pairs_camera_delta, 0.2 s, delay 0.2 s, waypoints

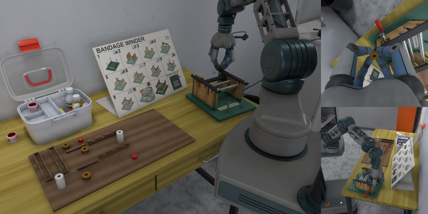R 282 -197 1266, 0 85 52, -72 36 -59, 21, tips 0 -20 156, 20 0 156, 0 20 156, -20 0 156. Base. Camera 624, 0 -85 -52

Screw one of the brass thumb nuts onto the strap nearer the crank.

position x=+0 y=+1 z=+0 rotation rx=-0.4 ry=+46.2 rz=+28.2 grip=-14 thumb thumb_x=+0 thumb_y=+8 thumb_z=-4 index index_x=-12 index_y=+0 index_z=-6 middle middle_x=+0 middle_y=-12 middle_z=-6 ring ring_x=+14 ring_y=-1 ring_z=-7 | base forward=+0 left=+0 turn_left=+0.0
